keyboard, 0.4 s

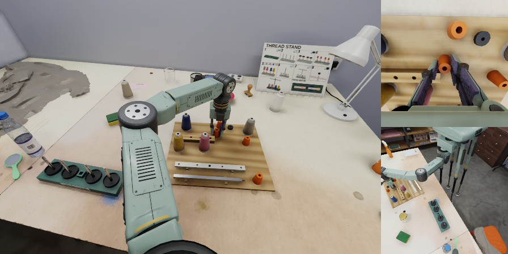R 125 554 579, 0 100 0, 100 0 -6, 28. Base. Camera 1345, 0 67 74, 100 0 0

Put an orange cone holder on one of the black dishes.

> a17 r73 s5 x28
